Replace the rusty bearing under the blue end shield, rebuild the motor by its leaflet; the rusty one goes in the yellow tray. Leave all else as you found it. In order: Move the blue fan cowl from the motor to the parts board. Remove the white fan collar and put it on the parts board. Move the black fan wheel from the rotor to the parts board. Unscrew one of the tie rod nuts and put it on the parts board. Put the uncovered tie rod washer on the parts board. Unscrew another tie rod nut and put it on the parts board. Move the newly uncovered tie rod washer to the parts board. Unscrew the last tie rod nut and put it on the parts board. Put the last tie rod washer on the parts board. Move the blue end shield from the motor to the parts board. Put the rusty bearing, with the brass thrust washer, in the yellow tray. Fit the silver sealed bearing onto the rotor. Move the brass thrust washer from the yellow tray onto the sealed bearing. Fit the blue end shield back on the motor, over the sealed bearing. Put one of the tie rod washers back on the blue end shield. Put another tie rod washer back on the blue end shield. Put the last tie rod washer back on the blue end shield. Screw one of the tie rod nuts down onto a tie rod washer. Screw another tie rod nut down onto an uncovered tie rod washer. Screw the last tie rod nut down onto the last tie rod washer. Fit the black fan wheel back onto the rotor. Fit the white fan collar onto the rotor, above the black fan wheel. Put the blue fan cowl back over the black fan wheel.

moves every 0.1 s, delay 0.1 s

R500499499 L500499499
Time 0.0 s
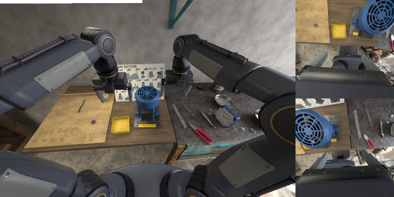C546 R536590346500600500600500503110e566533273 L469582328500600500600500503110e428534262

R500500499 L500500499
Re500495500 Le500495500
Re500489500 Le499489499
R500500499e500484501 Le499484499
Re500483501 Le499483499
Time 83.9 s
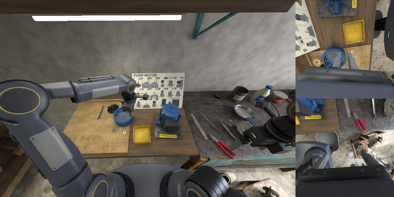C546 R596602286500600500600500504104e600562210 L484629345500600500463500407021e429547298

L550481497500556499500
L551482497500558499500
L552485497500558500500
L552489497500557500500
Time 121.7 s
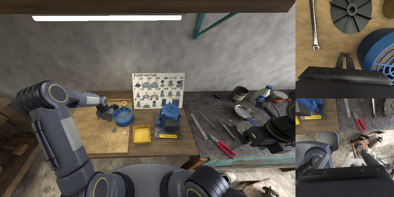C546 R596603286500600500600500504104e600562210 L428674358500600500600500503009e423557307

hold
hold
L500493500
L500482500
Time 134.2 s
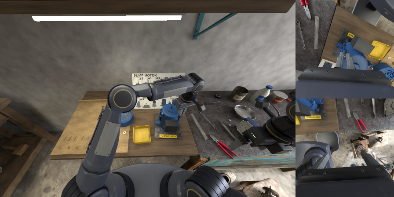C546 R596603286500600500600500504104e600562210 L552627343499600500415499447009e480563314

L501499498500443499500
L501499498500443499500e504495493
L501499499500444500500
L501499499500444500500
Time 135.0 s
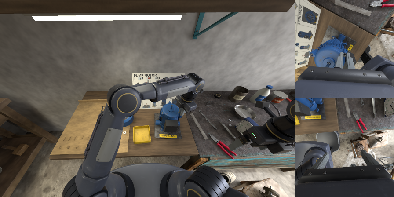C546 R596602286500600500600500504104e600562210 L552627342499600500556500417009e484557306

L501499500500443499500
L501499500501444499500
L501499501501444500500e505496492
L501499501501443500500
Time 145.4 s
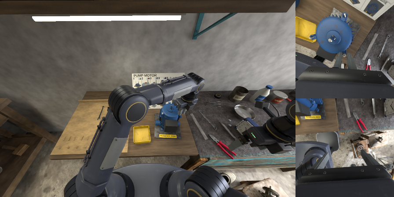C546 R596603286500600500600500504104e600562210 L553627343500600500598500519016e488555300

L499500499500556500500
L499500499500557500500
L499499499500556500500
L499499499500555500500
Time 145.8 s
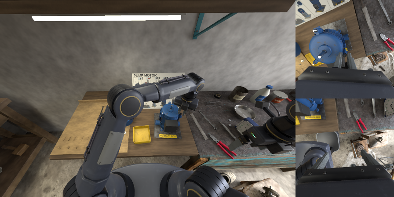C546 R596603286500600500600500504104e600562210 L553627343500600500581500442016e485557305

L499499499500555500500
L499500499500557500500
L499500499500555500500
L499499499500555500500
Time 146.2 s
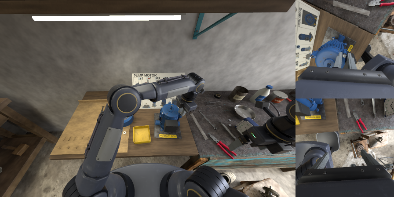C546 R596603286500600500600500504104e600562210 L553627343500600500516500401016e483559309

L499499499500556499500
L499499499500557499500
L498500499500557500500
L499499499500556500500
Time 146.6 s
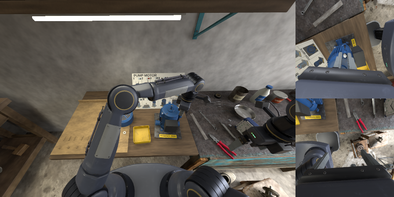C546 R596603286500600500600500504104e600562210 L553627343500600500439500421016e481562312

L499499499500555500500e497510510
L499499499500555500500
L499500499500556500500
L499500499500557499500
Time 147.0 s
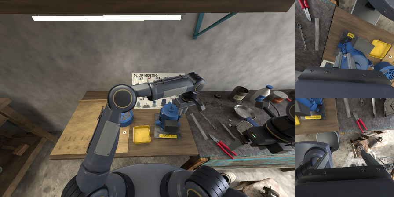C546 R596603286500600500600500504104e600562210 L553627342499600500401499488016e479565316

L499499499500553499500
L499499499501534500500
hold
L499500499500502500500
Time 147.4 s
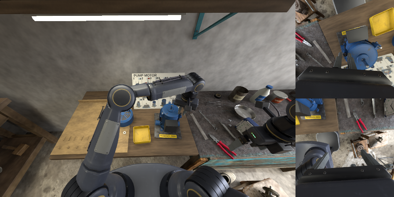C546 R596603286500600500600500504104e600562210 L553627343499600500408499538016e479567317

L499499499500500500484
hold
hold
hold
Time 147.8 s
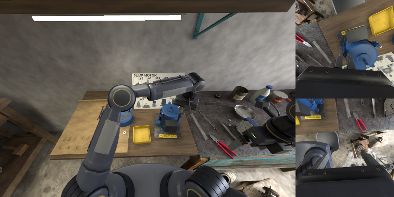C546 R596603286500600500600500504104e600562210 L553626343499600500408499538009e479567317

L500499498500496499500
L500499498500477499500
L500499498500457500500
L500499498500446500500e503495495
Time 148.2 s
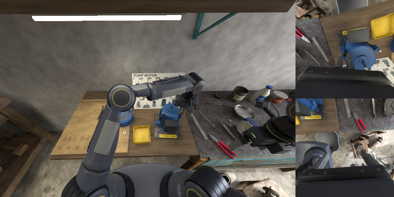C546 R596603286500600500600500504104e600562210 L553626343499600500400499508009e479566316

L500499498500444500500
L500499498500443499500
L501499498500443499500
L501499498500443500500
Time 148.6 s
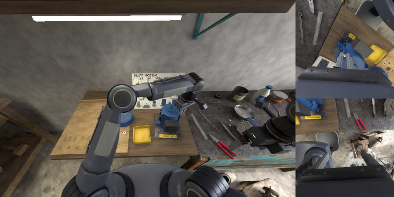C546 R596603286500600500600500504104e600562210 L552627343500600500425500434009e480563313

L501499499500444500500
L501499499500442499500
L501499499501442499500
L501499499501444499500
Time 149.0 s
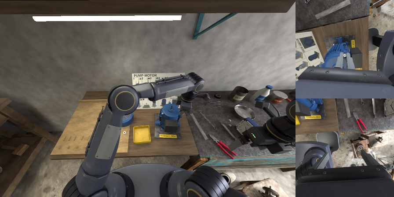C546 R596603286500600500600500504104e600562210 L552627343499600500496500400009e482560310

L501499499500444499500e505496493
L501500500500443499500
L501500500500443499500
L501500500501444500500
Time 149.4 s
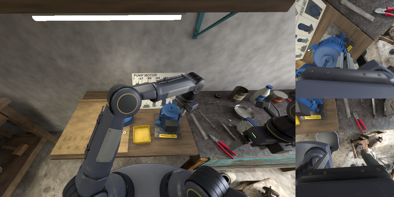C546 R596602286500600500600500504104e600562210 L552626342500600499568500427009e484557306

L501500500501442500500
L501500500501442499500
L501500501501443499500
L501500501500443499500
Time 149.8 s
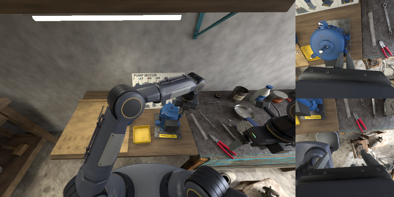C546 R596602286500600500600500504104e600562210 L553626342500600500600500500009e487555302

L500500501500444500500
L500500501501442500500
L500500501501444500500
L500500500501444500500e506497492
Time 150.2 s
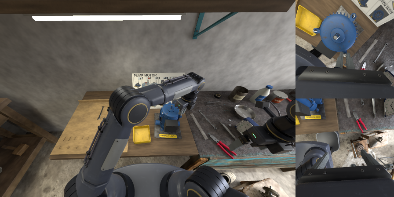C546 R596602286500600500600500504104e600562210 L553626342500600499570501571009e490554297

L499500500501442500500
L499500500501444500500
L499500500501448500500
L499500500500466500500
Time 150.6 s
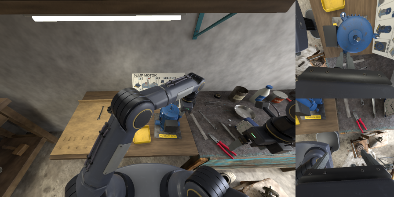C546 R596603286500600500600500504104e600562210 L553626343500600500498500600009e493553294

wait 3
L499500499500500500510
L499500499500500500507
hold
hold
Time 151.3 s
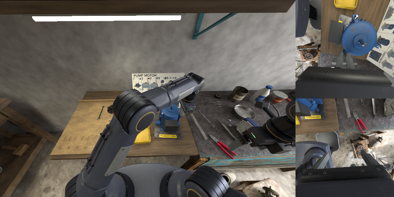C546 R596603286500600500600500504104e600562210 L553626343500600500486500599009e494553293

hold
L499499500
L499499500500512500500
L499499499500533500500
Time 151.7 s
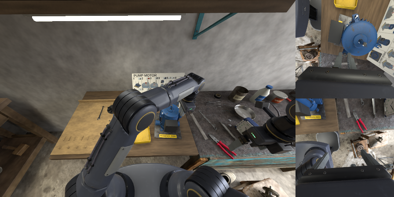C546 R596603286500600500600500504104e600562210 L553626343500600500488500599016e493553293

L499499499500549499500
L499499499500556499500
L498499500500557500500
L499499499500555500500
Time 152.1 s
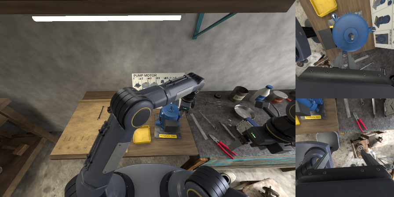C546 R596603286500600500600500504104e600562210 L553627343500600500554500584016e490554297

L499499499500556500500
L499499499500556499500
L499499499500556499500
L499500499500556500500
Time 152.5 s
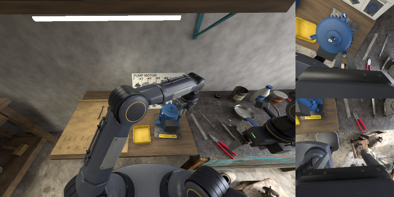C546 R596603286500600500600500504104e600562210 L553626343500600500598500520016e487555301

L499500499500556500500
L499499499500556500500e493507512
L499499499500556500500
L499500499500557500500
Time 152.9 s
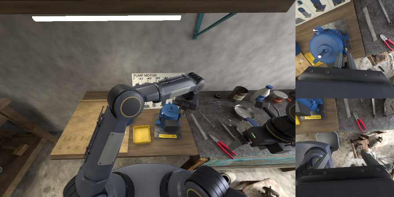C546 R596603286500600500600500504104e600562210 L553626342500600500582500443016e484557306

L499500499500557500500
L499499499500555500500
L499499499500556499500
L499499499500557499500
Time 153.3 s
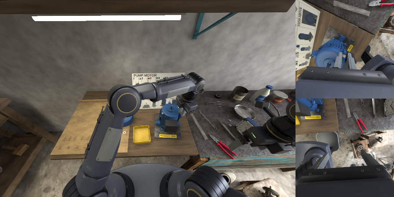C546 R596603286500600500600500504104e600562210 L553626343500600500515500401016e482560309

L498500499500556500500
L499500499500556500500
L499499499500557500500
L499499499500556500500e496510510
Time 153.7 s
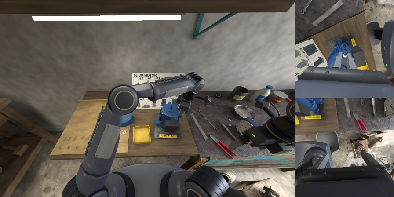C546 R596603286500600500600500504104e600562210 L553626343500600499439499420016e481562313

L499499499500556500500
L499500499500557499500
L499499499500555499500
L499499499500556499500
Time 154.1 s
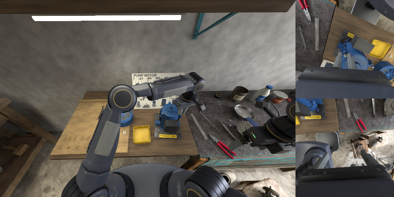C546 R596603286500600500600500504104e600562210 L553626342500600500401500489016e479566316

L499499499500544500500
L499500499501523500500
hold
hold
